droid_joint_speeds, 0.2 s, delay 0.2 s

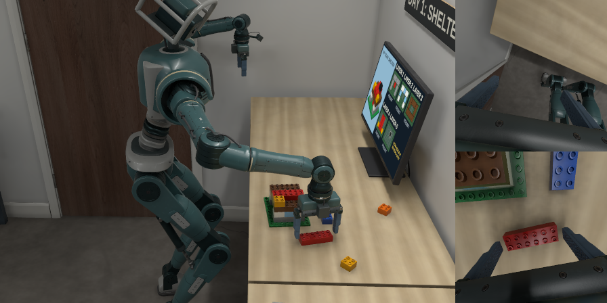R joints 59 81 -69 76 -92 79 -100, 401 -582 34, 0 0 -100, 100 7 0, 107. L joints 100 89 -83 120 99 -104 33, 332 398 202, 1 0 -100, 0 -100 0, 110. Torso joints 351. Base. Camera 3 -1720 934, 11 87 -47, 99 -13 -1

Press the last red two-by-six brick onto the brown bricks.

[-0.01, -0.01, -0.01, -0.01, 0.00, -0.02, 0.00, 0.03, 0.00, 0.00, 0.00, 0.00, 0.00, 0.00, 0.00, 0.00, 0.000, 0.000, 0.000, 0.00]
